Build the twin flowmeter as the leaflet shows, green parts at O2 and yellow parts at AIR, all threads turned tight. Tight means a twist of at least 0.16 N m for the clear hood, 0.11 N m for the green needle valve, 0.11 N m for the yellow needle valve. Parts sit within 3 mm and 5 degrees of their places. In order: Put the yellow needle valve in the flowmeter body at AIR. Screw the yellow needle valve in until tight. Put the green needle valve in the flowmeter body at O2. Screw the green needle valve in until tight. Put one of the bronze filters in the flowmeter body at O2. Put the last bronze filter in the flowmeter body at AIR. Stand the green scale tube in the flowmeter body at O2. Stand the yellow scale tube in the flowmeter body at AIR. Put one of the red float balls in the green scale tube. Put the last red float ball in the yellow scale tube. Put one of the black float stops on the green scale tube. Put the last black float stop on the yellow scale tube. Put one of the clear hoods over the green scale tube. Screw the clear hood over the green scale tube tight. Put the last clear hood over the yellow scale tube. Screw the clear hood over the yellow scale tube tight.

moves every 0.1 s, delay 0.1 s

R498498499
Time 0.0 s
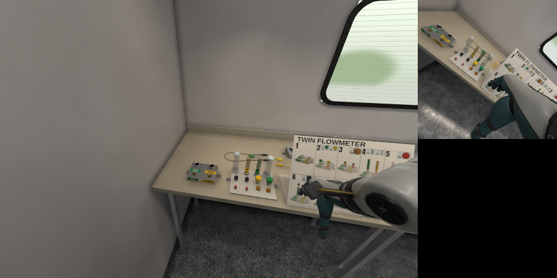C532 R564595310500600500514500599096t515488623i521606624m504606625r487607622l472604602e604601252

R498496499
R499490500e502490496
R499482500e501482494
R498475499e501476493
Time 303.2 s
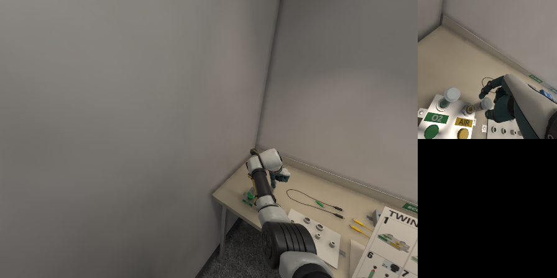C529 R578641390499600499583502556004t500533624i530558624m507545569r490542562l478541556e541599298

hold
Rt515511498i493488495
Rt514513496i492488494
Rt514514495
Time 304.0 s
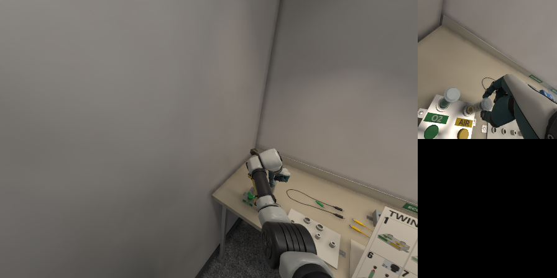C529 R578642390499600499583501556013t513527625i518564625m507545569r490542562l478541556e541599298

Rt502515496i500487496
Rt500504498i499497499
Rt499496499i499505500
hold
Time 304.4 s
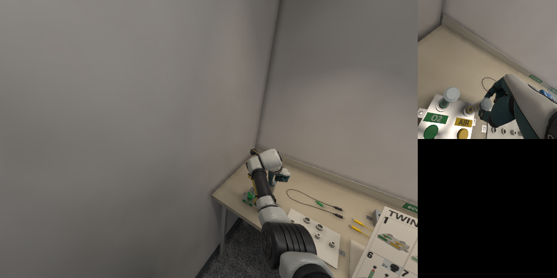C529 R578642390499600499583501556015t515526624i515566625m507545569r490542562l478541556e541599298

hold
hold
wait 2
Ri500501500m500500502r500500501
Rt500500501m499499504r500498503l501499503
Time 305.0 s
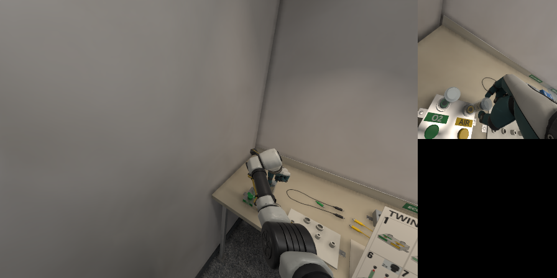C529 R578641390499600499583501556020t515523624i515569625m507545570r490541562l478541556e541599298

Rr500498503
Rt500504501i500496501m500499503r500499503l501499503
Rt500505500i500496500
Rt500505500i500495500
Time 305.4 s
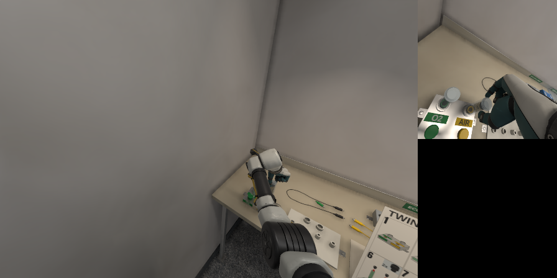C529 R578641390499600499583501556017t515524625i515569626m506544574r490540565l479539559e541599298

Rt500501500i500494500
Rt500503499i500497499
Rt501510498i501491498m500500498r500501498l500500499
Rt501516495i502486495m500500497r500500497l500500497
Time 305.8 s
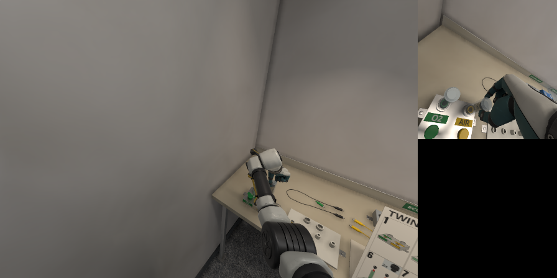C529 R578641390499600499583501556014t515526624i515566625m507544574r490540566l479539559e541599298

Rt502517495i503485495
Rt502518495i503484495m500500497r500500497l501500497
Ri502484495m500500497r500500497l501501498
Rm500500497r500500497l501501498
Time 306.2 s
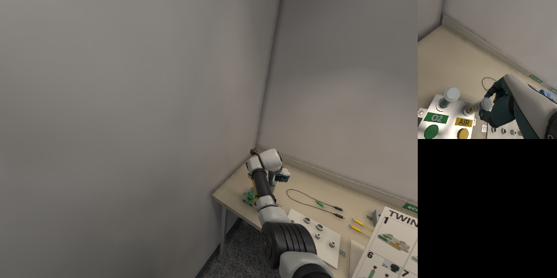C529 R578642390499600499583501556012t515527624i516565625m507544570r490540562l479540556e541599298

Rm500500497r500500497l500500498
hold
Rm500500497r500501497l500500498
hold
Rm500500497l500501498
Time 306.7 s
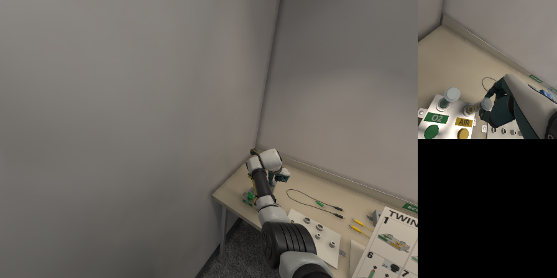C529 R578641390499600499583501556012t515527624i515565625m507544566r491541558l479540553e541599298

hold
Rm500501498r499501499l500501499
hold
hold
Rr500502499
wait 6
Rt501512497i502489497m500500501r500500501l500500501
Rt500498500i500502500m500500502r500499502
Rt499495500i501505500m500500503r500499502l500499502
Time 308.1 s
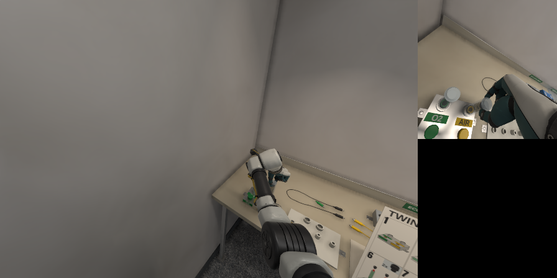C529 R578641390499600499583501556014t515527624i515566625m507545564r490543557l478541552e541599298

Rt494497500i506503500r500499502l501499502
Rt488501500i512499500m500500502r500500502l501499502
Rt484506500i514494500m500500502
Rt488509500i511492500r500500501l500500501
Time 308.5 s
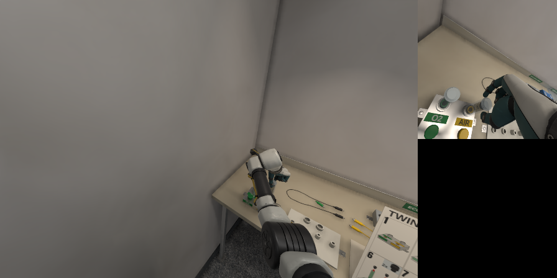C529 R578641390499600499583501556015t503526624i527567625m507545567r490542559l479540554e541599298

Rt497510500i503491499m500500502r500500501l500500501
Rt508514499i495487497r500500501
Rt513516498i491484495r500500501
Rt516511499i493488496l501500501
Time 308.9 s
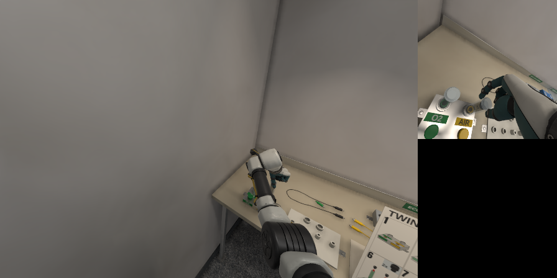C529 R578641390499600499583502556003t500534624i529558625m507545569r490542560l478540555e541599298

Rr500500501
Rt515511498i493488495m500500501
R499498499t514513496i493488494
Rt514514496i492487494
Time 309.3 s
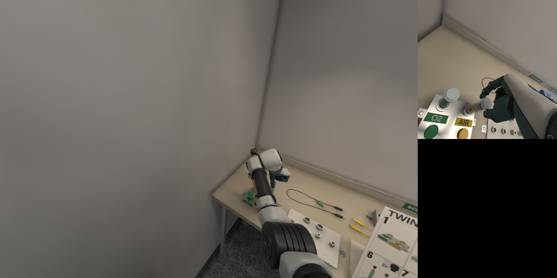C529 R578641390499600499583501556008t504530625i526561625m507545569r490542561l479540556e541599298

Rt514516495
Rt513517494i494486494
Rt512519494
Ri497484494
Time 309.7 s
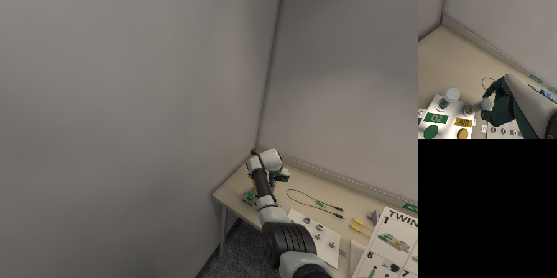C529 R578641390499600499583501556013t513527625i518564625m507545570r490542561l479540556e541599298

Rt502500499i497501500l500500501
Rt500497499i499504500
Rt499496499i500505500
Rt496498500i504503500
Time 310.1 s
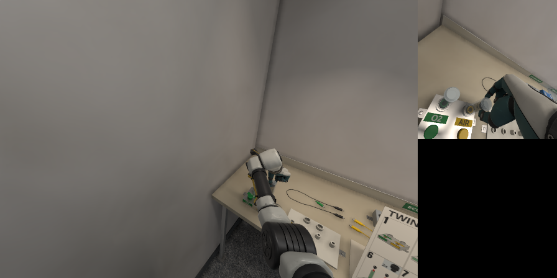C529 R578641390499600499583501556017t515524624i515568625m507545570r490542562l479540557e541599298

Rt490501500i510500500
Rt485505500i514495500
Rt485508500i513492500
Rt493509500i506491499
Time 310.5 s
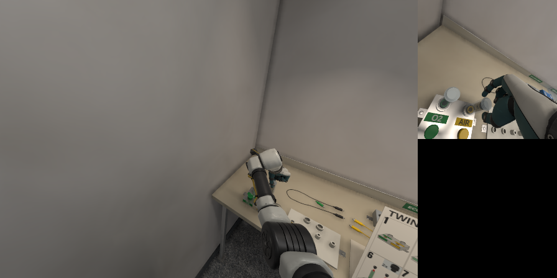C529 R578641390499600499583501556013t500527624i530565625m507545570r490542562l479540557e541599298

Rt504512500i498488498
Rt512516498i492485495
Rt514516498i492485495
Rt515511499i493488496
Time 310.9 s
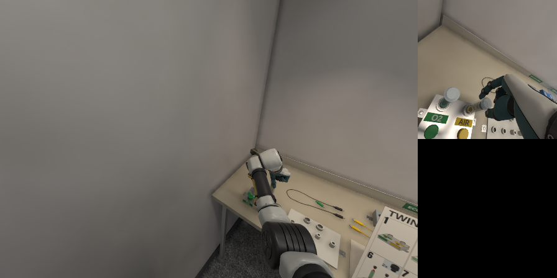C529 R578641390499600499583502556003t500534624i529558625m507545570r490542562l479540557e542599298

Rt515510498
Rt515511497i492488494
Rt514513496
Rt515515495i493487493
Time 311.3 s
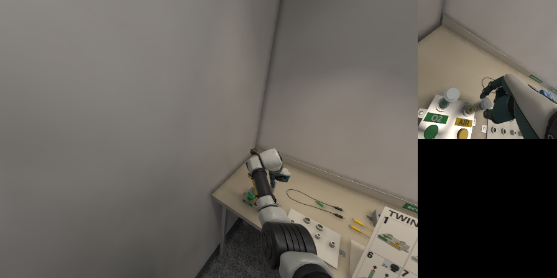C529 R578641390499600499583501556009t505529625i525561625m507545570r490542562l479540557e541599298

Ri494486494
Rt513518494i494486494
Rt511519494
Rt509520494i499484495
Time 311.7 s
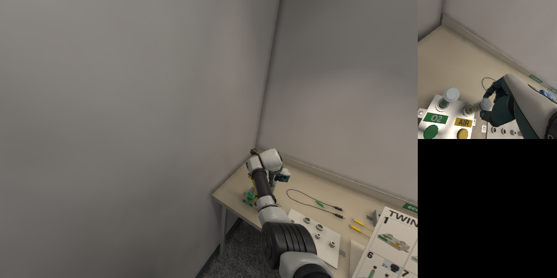C529 R578641390499600499583501556013t514527625i517564625m507545570r490542562l479540557e541599298

Rt501499499i499503500
Rt499496499i499505500
Rt497496499i501505500
Rt492499500i507502500
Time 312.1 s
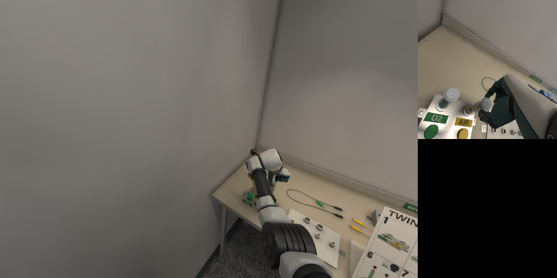C529 R578641390499600499583501556018t515524624i516569625m507545570r490542562l479540557e541599298

Rt487503500i513497500
Rt485507500i515493500
Rt490509500i510491500
Rt499511500i501490499
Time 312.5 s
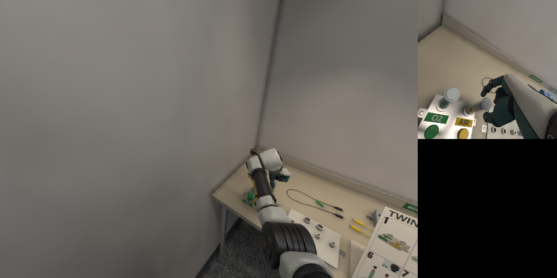C529 R578641390499600499583501556010t499529624i532563625m507545570r490542562l479540557e541599298

Rt509514499i493486496
Rt513516498i491484495
Rt515511499i493488496
hold
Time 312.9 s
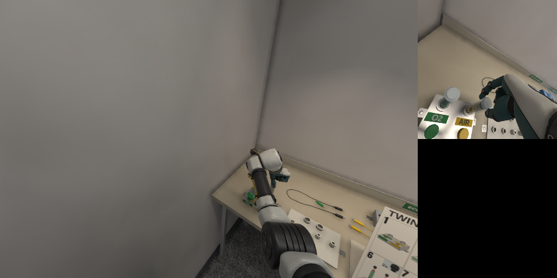C529 R578641390499600499583501556003t501533624i529558625m507545570r490542562l479540557e542599298

Rt515511498i493488495
Rt514513496i492488494
Rt515514496
Rt514516495i493487494
